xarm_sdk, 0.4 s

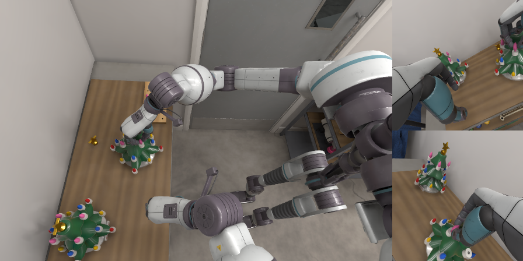R 704 -182 228, 0 -1 -100, 95 31 0, 0, tips 21 45 153, 24 73 155, 9 56 79. L 621 83 275, 0 -7 -100, -100 9 0, 30, tips 22 -23 153, 22 -93 155, 9 -54 93. Base. Camera 614 178 995, -14 -44 -88, -99 12 10
right.set_servo_cartesian([704.1, -182.3, 227.5, 179.9, 0.3, 108.1])
right.set_gripper_position(0)
right.move_thumb(21.3, 44.7, 152.7)
right.move_index(24.0, 73.1, 154.5)
right.move_middle(8.6, 55.9, 78.5)
left.set_servo_cartesian([621.4, 82.7, 274.6, -179.7, -4.2, -95.0])
left.set_gripper_position(214)
left.move_thumb(21.7, -23.1, 153.3)
left.move_index(21.8, -92.7, 154.7)
left.move_middle(8.8, -54.2, 92.7)
base.move(0.0, 0.0, 0.0)

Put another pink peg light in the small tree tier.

right.set_servo_cartesian([704.3, -182.3, 216.9, 179.9, 0.3, 108.1])
right.move_thumb(22.4, 54.2, 150.1)
right.move_index(25.8, 64.2, 151.9)
right.move_middle(8.6, 55.3, 79.1)
left.set_servo_cartesian([621.4, 82.6, 274.7, -179.7, -4.1, -95.0])
left.set_gripper_position(216)
left.move_thumb(21.6, -22.6, 153.3)
left.move_index(21.7, -92.6, 154.7)
left.move_middle(8.8, -54.3, 92.9)
